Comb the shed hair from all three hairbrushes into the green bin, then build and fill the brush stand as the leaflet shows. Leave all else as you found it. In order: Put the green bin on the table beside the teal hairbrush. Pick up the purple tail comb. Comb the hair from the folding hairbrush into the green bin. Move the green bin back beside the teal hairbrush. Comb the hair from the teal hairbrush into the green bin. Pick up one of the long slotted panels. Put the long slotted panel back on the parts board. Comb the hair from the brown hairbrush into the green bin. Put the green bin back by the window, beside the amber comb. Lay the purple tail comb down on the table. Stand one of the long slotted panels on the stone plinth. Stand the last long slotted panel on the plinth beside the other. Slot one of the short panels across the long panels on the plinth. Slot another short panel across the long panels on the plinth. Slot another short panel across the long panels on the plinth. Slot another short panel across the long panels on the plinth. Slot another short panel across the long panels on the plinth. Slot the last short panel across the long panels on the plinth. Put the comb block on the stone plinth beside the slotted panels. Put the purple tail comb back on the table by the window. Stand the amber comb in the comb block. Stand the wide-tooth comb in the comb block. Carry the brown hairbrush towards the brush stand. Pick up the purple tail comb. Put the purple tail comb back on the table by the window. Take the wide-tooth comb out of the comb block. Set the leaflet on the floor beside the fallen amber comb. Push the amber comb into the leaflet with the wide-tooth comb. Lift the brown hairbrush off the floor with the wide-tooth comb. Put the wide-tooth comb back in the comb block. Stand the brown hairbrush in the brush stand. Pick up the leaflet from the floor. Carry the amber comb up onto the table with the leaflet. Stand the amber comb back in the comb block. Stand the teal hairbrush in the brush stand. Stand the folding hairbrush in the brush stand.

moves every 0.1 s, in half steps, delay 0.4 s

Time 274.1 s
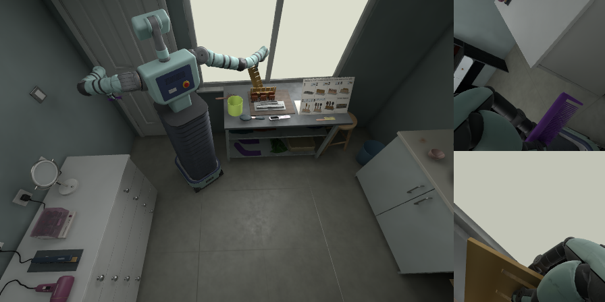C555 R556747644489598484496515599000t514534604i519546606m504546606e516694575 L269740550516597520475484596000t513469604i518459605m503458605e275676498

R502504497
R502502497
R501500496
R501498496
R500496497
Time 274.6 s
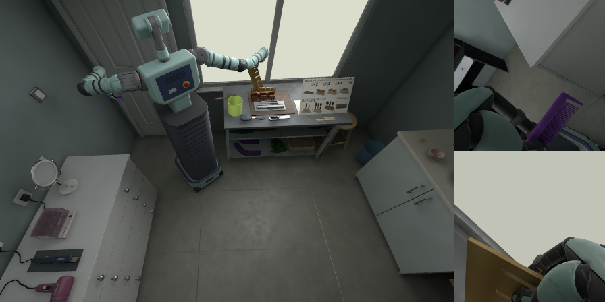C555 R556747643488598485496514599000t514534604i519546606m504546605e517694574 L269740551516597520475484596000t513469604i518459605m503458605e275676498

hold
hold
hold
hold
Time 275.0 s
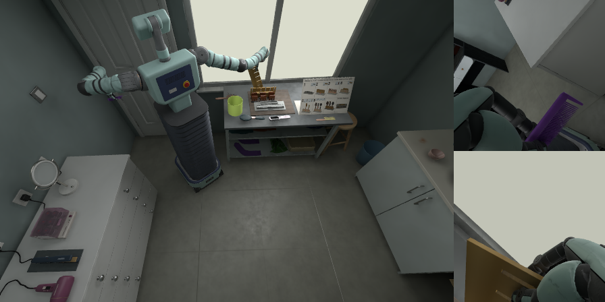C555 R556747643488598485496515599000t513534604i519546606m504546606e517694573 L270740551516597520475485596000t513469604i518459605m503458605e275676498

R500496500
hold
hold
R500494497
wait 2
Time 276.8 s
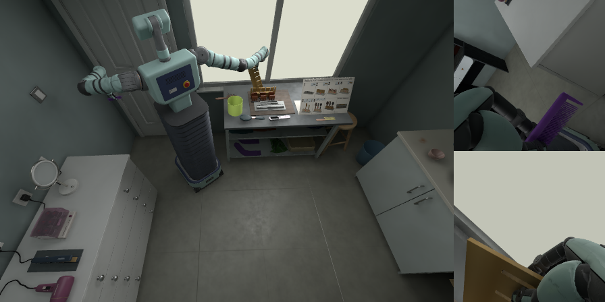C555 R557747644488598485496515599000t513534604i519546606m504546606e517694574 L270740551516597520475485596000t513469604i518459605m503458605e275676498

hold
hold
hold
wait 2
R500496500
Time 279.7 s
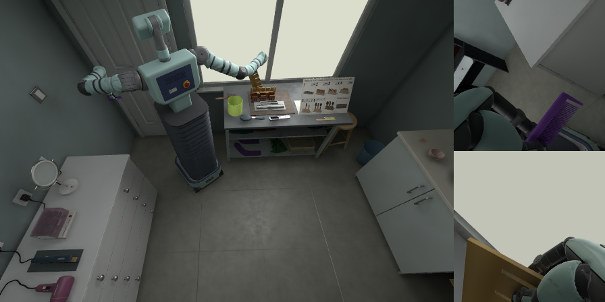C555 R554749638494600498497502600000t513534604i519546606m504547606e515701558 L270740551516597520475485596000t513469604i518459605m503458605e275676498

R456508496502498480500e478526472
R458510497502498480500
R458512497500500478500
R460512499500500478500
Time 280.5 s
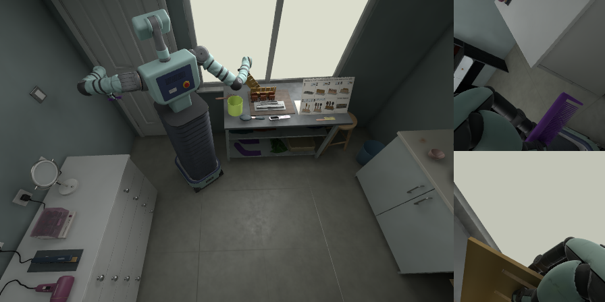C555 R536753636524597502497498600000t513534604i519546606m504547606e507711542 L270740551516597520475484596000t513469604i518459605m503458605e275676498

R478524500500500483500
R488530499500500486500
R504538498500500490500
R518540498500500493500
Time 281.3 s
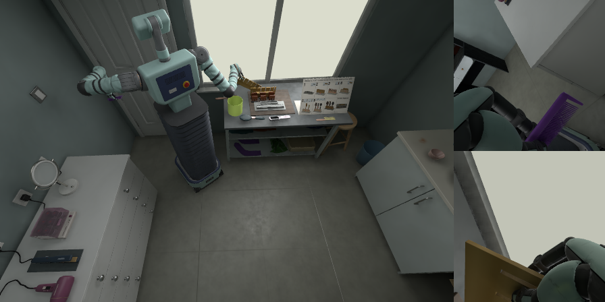C555 R526764635550587503497499600000t513534604i519546606m504546606e493724540 L269740551516597520475484596000t513469604i518459605m503458605e275676498

R543524501
R542520500501500498500
R537518499
R532514500
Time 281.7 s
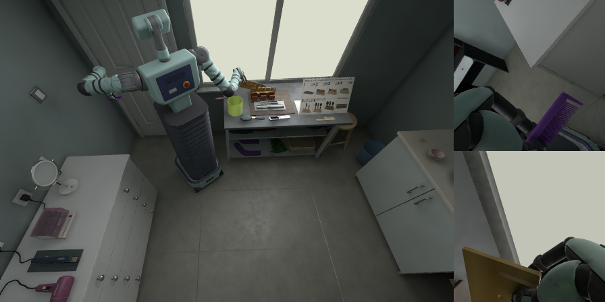C555 R533771636552585503497499600000t513534604i519546606m504546606e495723542 L270740551516597520475484596000t513469604i518459605m503458605e275676498

R528512498498500499500
R527510499500500497500
R524510500
R524510500
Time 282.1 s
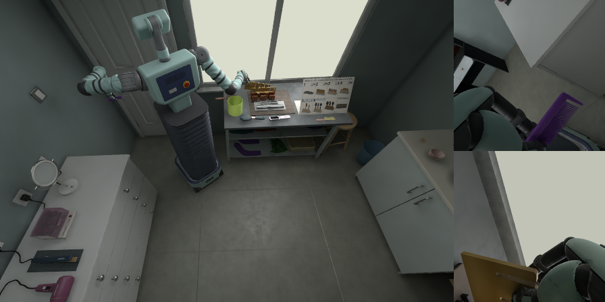C555 R542777636553585503497498600000t513534604i519546606m504546606e498721545 L270740551516597520475484596000t513469604i518459605m503458605e275676498

R520508499
R513504499
R506500499500500500500
hold
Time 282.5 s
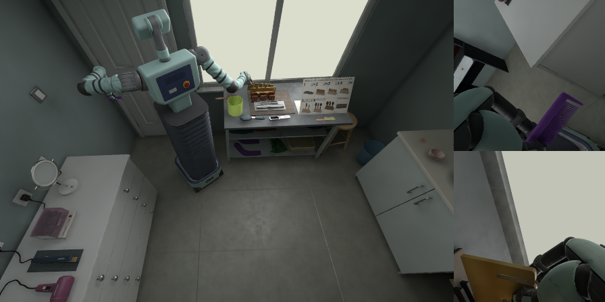C555 R548780636555584503497499600000t513534604i519546606m504546606e500719548 L270740551516597520475484596000t513469604i518459605m503458605e275676498

hold
R501500498
R503504500
R506508499
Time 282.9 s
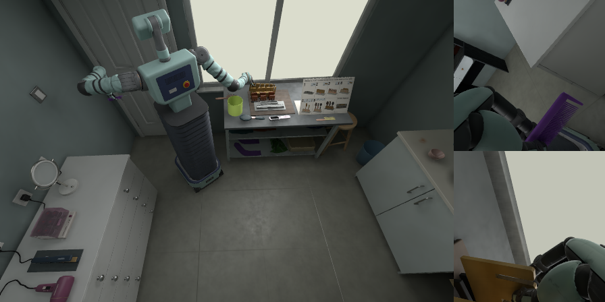C555 R552781636555584503497499600000t513534604i519546606m504546606e502718550 L270740551516597520475484596000t513469604i518459605m503458605e275676498

R506510499
R506510499500498500500
R504508501
R501506498
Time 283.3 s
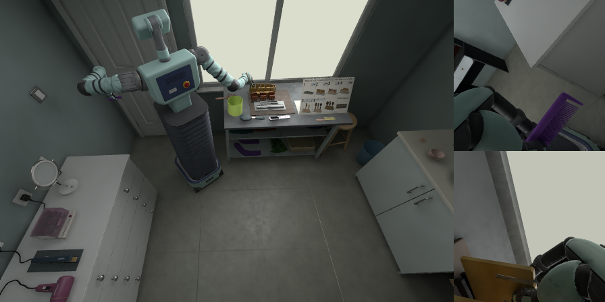C555 R552782636555584503497499600000t513534604i519546606m504546606e502718550 L270740551516597520475484596000t513469604i518459605m503458605e275676498

R498504499t503519491i498486494m500492496
R498504499
R498502499
R500500497
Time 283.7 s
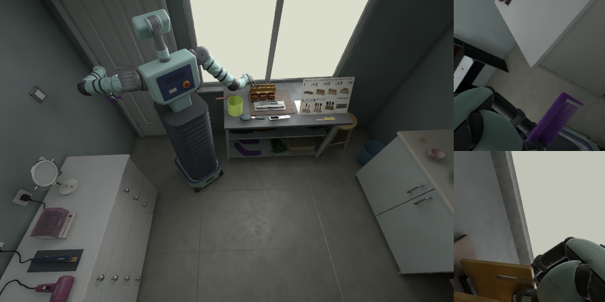C555 R553785636555584503496499600000t513534604i519546606m504546606e502718552 L270740551516597520475484596000t513469604i518459605m503458605e275676498

hold
hold
hold
Rt501511496i497493497m500496498
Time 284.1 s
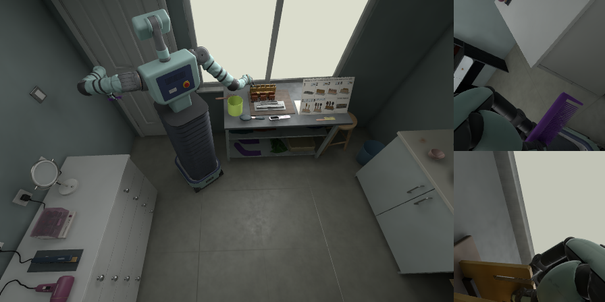C555 R553786636555584503496499600000t514533604i521545606m504546605e502719552 L270740551516597520475484596000t513469604i518459605m503458605e275676498

Rt499500500i500499500m500499500
Rt500499500i500501500m500501500
Rt500499500i501502500m500502500
Rt500499500i501502500m500503500
Rt500498500i501503500m500503500
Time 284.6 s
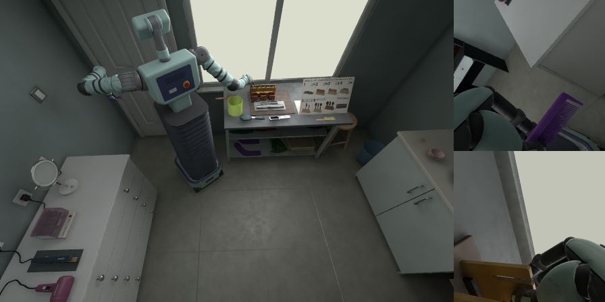C555 R553786636555584503496499600000t514533605i521546606m504546605e502719552 L270740551516597520475484596000t513469604i518459605m503458605e275676498

Rt500493500i499507500m500507500
Rt499494500
Ri497505500
hold
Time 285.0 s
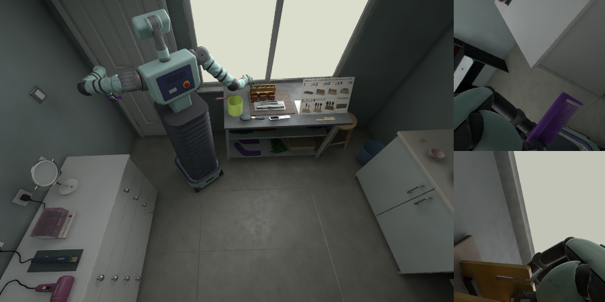C555 R553786636555584503496499600005t514531605i522548606m504548605e502719552 L270740551516597520475484596000t513469604i518459605m503458605e275676498

Ri498500500
hold
hold
Ri499500500
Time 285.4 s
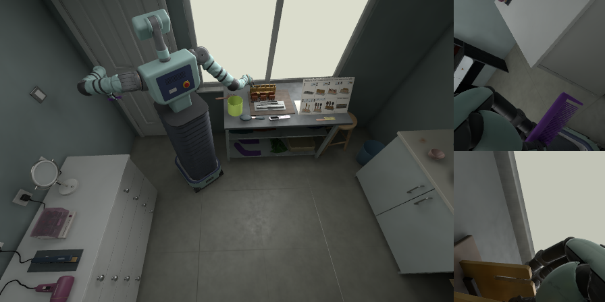C555 R553786636555584503496499600017t513525605i520555606m503554605e502719552 L270740551516597520475484596000t513469604i518459605m503458605e275676498

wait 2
R498496499
R496492499
R494484498
R491476499
R487470498
R482464497e491506481
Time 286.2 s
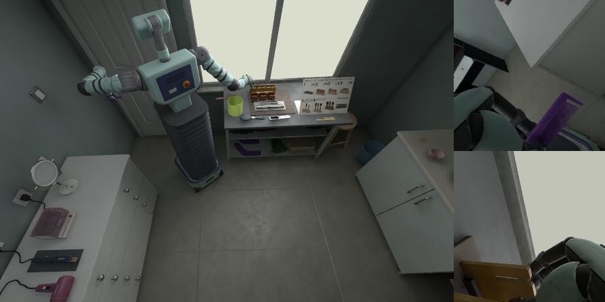C555 R552786636555584503496499600018t513524605i518554606m503555605e502719552 L270740551516597520475484596000t513469604i518459605m503458605e275676498

R482466497
R484468499
R488474499
R493482500
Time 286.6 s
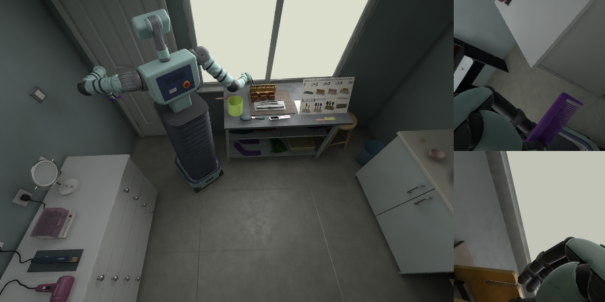C555 R550781636555584503496499600018t513524605i518554606m503555605e502719549 L270740551516597520475485596000t513469604i518459605m503458605e275676498

R496490499
hold
hold
hold
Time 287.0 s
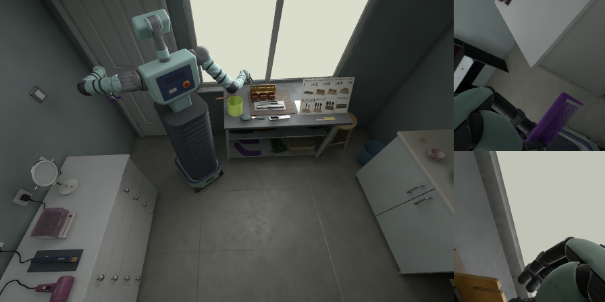C555 R547775636555584503496499600018t513524605i518554606m503555605e500719546 L270740551516597520475484596000t513469604i518459605m503458605e275676498

hold
hold
R502498501
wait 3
R487494501497498498500t500495500i500504500m500504500
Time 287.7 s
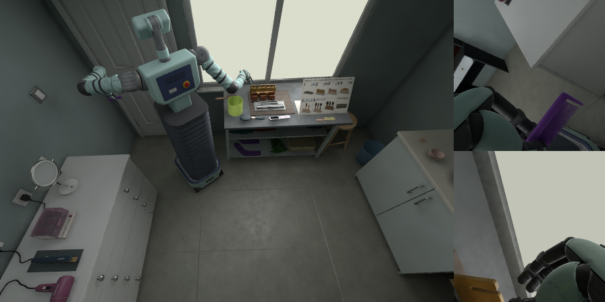C555 R547775636555584503496499600018t513524605i518554606m503555605e500719545 L270740551516597520475484596000t513469604i518459605m503458605e275676498

R472490502493494493500t500490500i500510500m500510500
R452486506488490489500t500489500i500510500m500510500
R433484509486486485500
R416480512483482483500
R405478514479480481500
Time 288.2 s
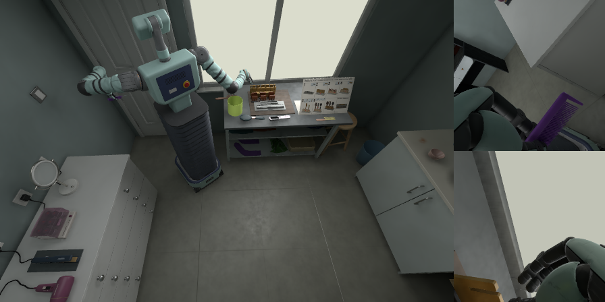C555 R546774636555583503495500600019t513523605i518555606m503556605e500719545 L270740551516597520475484596000t513469604i518459605m503458605e275676498

R400478513479478478500
R400478513477478477500
R399476515476478478500
R400476513478478480500
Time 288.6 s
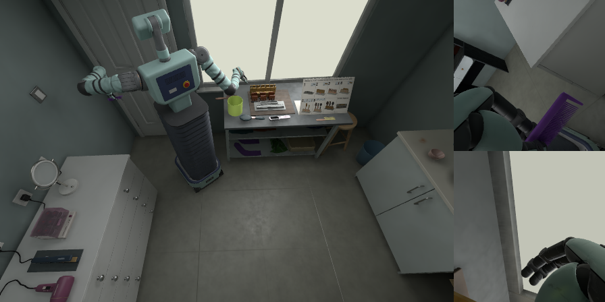C555 R532771638564577501485511598039t513513605i518565606m503565605e496723545 L270740551516597520475484596000t513469604i518459605m503458605e275676498

R400478513478478480500
R400478513476480478500
R400478513477480477500
R403478513479478478500
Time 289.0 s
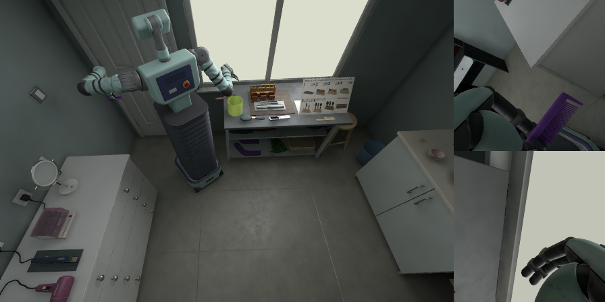C555 R510766641576565501473531591040t513513605i518565606m503565605e490728548 L270740551516597520475485596000t513469604i518459605m503458605e275676498

R413480510479480481500
R425480509481484485500
R447486507488490489500
R468492504493494493500
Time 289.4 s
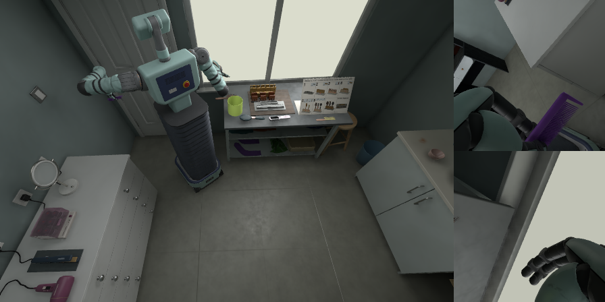C555 R488761644585552504466550579040t513513605i518565606m503566605e481734557 L270740551516597520475485596000t513469604i518459605m503458605e275676498

R487494501
R498496499498498499500
hold
hold
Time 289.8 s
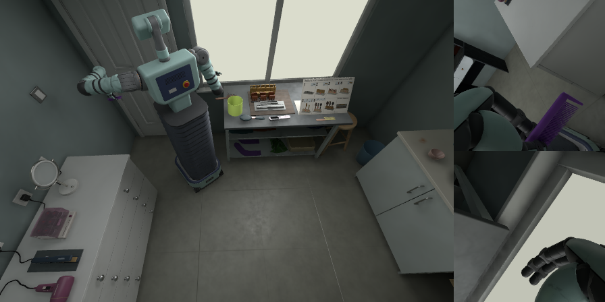C555 R472757647590542509464564568040t513513605i518565606m503566605e471737564 L269740551516597520475485596000t513469604i518459605m503458605e275676498

hold
hold
R503500500
hold
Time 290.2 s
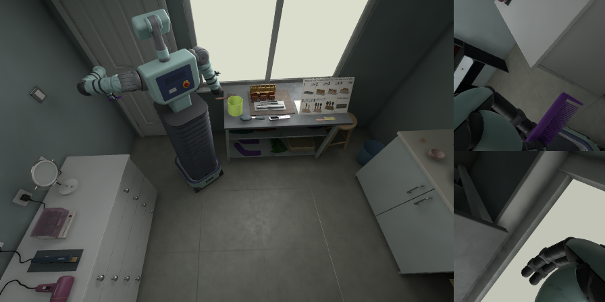C555 R470757647591540510464566566040t513513605i518565606m503566605e469738566 L269740551516597520475484596000t513469604i518459605m503458605e275676497

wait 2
B499503497
B497512489
B494524478
B492536467
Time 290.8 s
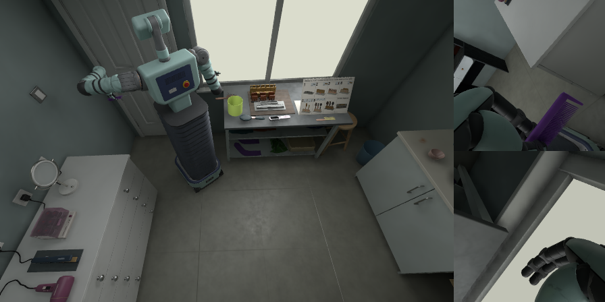C555 R470757647591540510464566566040t513513605i518565606m503566605e469738566 L269740551516597520475485596000t513469604i518459605m503458605e275676497

B490547458
B488555451
B487559447
B488560446
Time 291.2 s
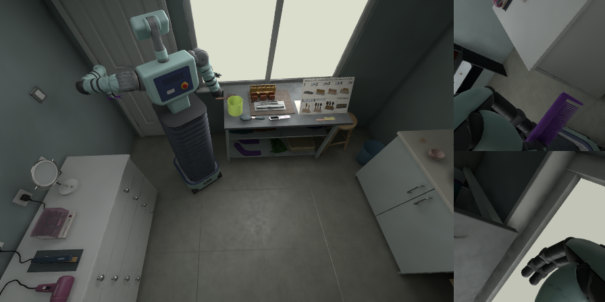C555 R473758639591541505467566567040t513513605i518565606m503566605e468738559 L268740553516597518480485597000t513469604i518459605m503458605e271676497

B488558447
B489553452
B491545459
B492536468
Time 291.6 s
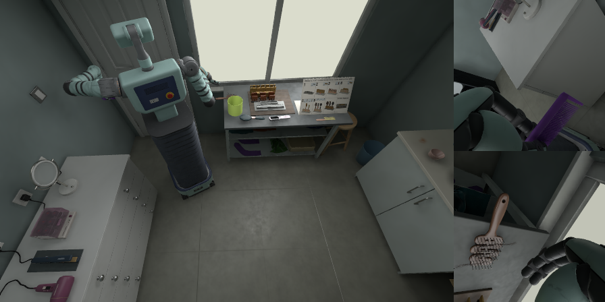C555 R471757607591540492478566572040t513513605i518565606m503565605e456738532 L255740552519597517495484599000t513469604i518459605m503458605e253676499

B494524479
B498510491
hold
hold
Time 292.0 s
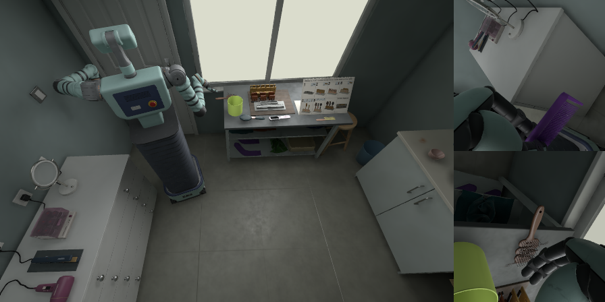C555 R467757583590540480487566574040t513513605i518565606m503565605e441738506 L246740556522597514507484599000t513469604i518459605m503458605e235676504

hold
hold
hold
hold
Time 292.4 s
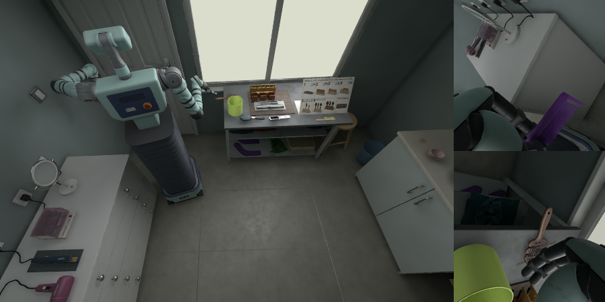C555 R466757575589540477490566574040t513513605i518565606m503565605e437738500 L244740557522597513511485598000t513469604i518459605m503458605e231675506

hold
hold
hold
R502500499 L504498499
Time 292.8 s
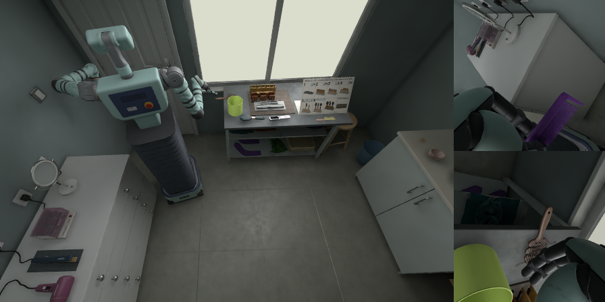C555 R466757576589540477490566574040t513513605i518565606m503565605e437738500 L244740557522597513511484598000t513469604i518459605m503458605e231676505

R500506498e490512499 L501506496e500510500
R500518498e481526501 L499518496e498520500
R499528496e479540501 L499530498e498532501
R500536498e481546501 L500536500e497540503
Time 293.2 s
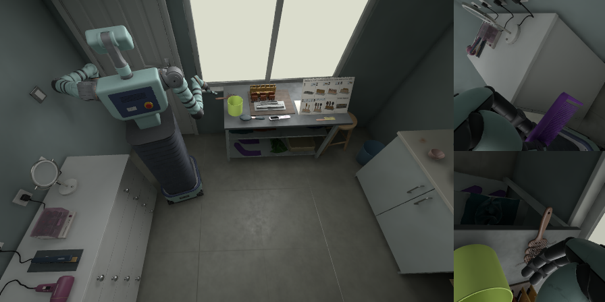C555 R466757576589540477490566574040t513513605i518565606m503565605e437738500 L244740557522597513511485598000t513469604i518459605m503458605e231676506

R500546500e481548501 L502544500e497546503
R502546499e484546500 L502546499e498546501
R502544499500500500500e487544501 L500542498e496544501
R500540498e489544501 L500538498500500500500e495540503
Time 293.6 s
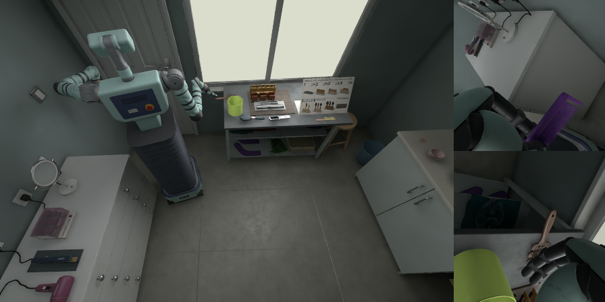C555 R466763575589540477490566574040t513513605i518565606m503565605e434742500 L244746557522597513511485598000t513469604i518459605m503458605e231680506

R500538498e489544503 L501538496e495540503
R500534498e489544503 L500534498e495540503
R500536498e489544503 L500536498e495540503
R500540498e491544502 L502538499e495542503
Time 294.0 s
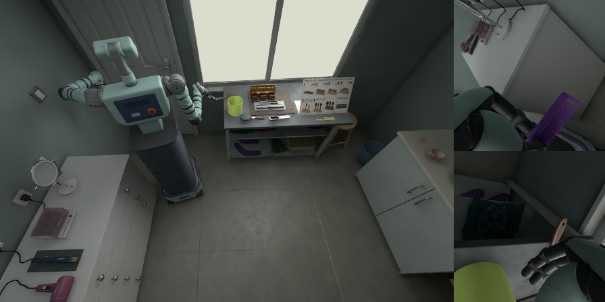C555 R467774576589540476490566574040t513513605i518565606m503566605e430753500 L244757557522597513511485598000t513469604i518459605m503458605e230690506

R500542498e491544502 L502540499e495542505
R502538499e489544503 L500536498e493540504
R502536499e489544503 L500536498498500500500e493540504
R500536498e491544504 L502536499e493540504
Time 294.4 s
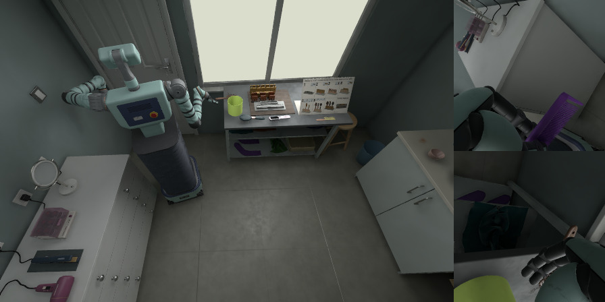C555 R466782576589540477490566574040t513513605i518565606m503565605e428762500 L244766557522597513511485598000t513469604i518459605m503458605e229699506

R500540498e491544504 L502540499e493542504
R500542498e489544503 L500540498e493542502
R500538498e488544505 L500538498e491540502
R502536499e488544505 L500536498e491540502
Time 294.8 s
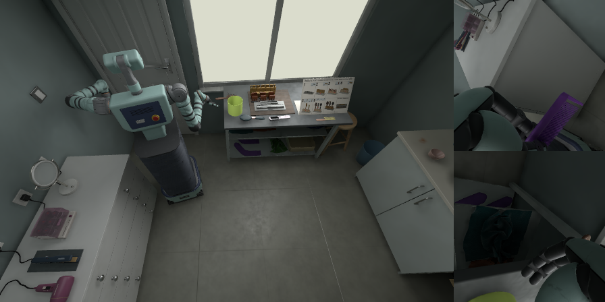C555 R466792576589540477490566574040t513513605i518565606m503565605e426772500 L244775557522597512511486598000t513469604i518459605m503458605e227708507

R502538500e486544507 L500536498e491540502
R500534500e484544506 L500532498e491536502
R500528498e483544508 L502524499502500500500e489532501
R500518498e485536509 L502514499e491522502
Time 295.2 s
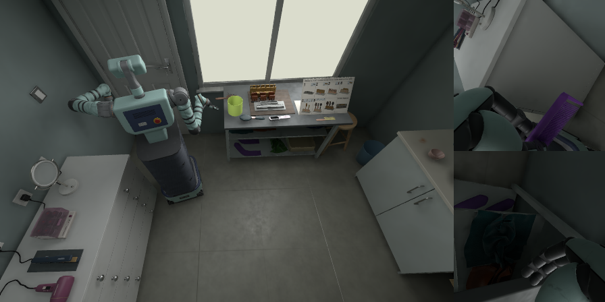C555 R466801575589540477490566574040t513513605i518565606m503565605e423782500 L244784557522597512511486598000t513469604i518459605m503458605e225717507

Re488518507
R502498499
hold
hold
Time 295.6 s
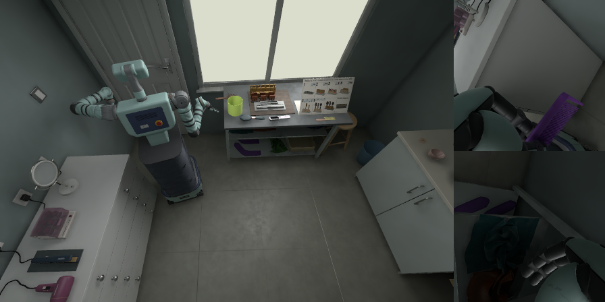C555 R466808576589540477490566574040t513513605i518565606m503565605e420792502 L244791557521597513511485598000t513469604i518459605m503458605e223725507

hold
R496502507494498499500 L500500500
R490500516489496495500e509502523
R481500526480494491500e520502536
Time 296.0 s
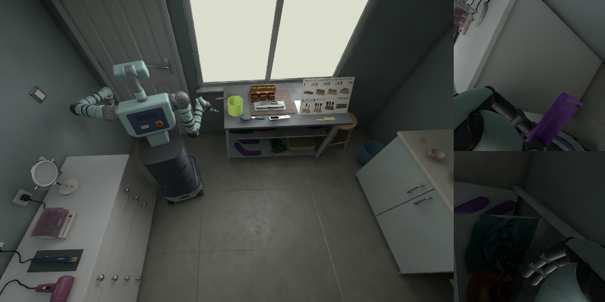C555 R466808576589540477490566574040t513513605i518565606m503565605e418794502 L244791557522597513511485598000t513469604i518459605m503458605e222725507

R472502536470492486500e526502554
R466502545463490484500e522500569
R464502551459488483500e503500579
R462502554457488481500e484498580
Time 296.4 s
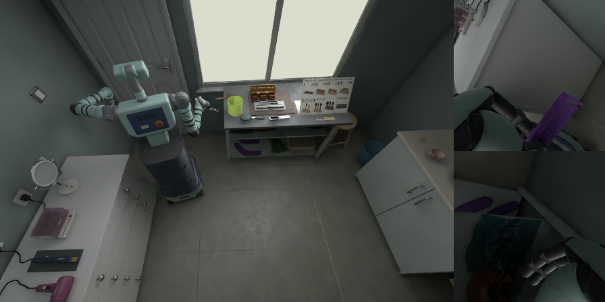C555 R465808578590536476490571570040t513513605i518565606m503565605e419794505 L244791557522597513511485598000t513469604i518459605m503458605e222726507

R462502554457488481500
R465500555459486483500
R473498557462482486500
R484496564468480490500
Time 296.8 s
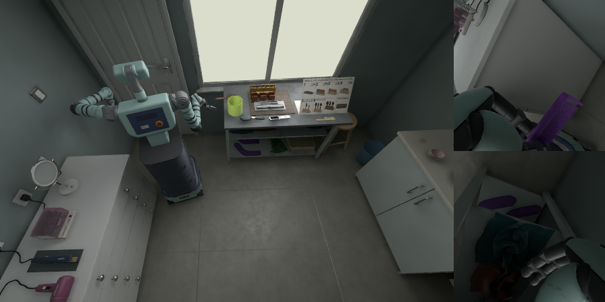C555 R457808589596517476496589546040t513513605i518565606m503566605e423794519 L244791557522597513511485598000t513469604i518459605m503458605e222726507

R495494567472478495500
R504494565479478501500
R510494558485478502500
R510494544491482504500
